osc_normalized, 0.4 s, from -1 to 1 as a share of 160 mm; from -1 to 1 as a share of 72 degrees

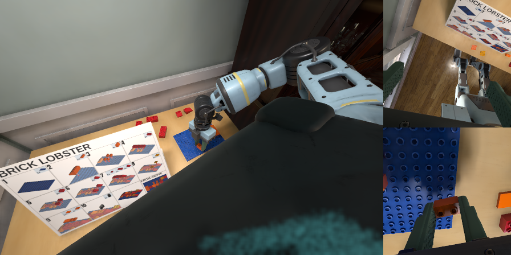R 374 -248 55, -15 13 -98, -98 -17 13, 30. L 371 332 633, 0 0 -100, 0 -100 0, 110. Base. Head -35 54. Camera 151 -42 610, 48 -34 -81, -58 -82 0

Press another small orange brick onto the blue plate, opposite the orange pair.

[0.157, -0.175, -0.098, 0.022, 0.015, -0.181, 0.99, 0.000, 0.000, 0.000, 0.000, 0.000, 0.000, -1.00, 0.000, 0.000, 0.000, 0.000, 0.000]
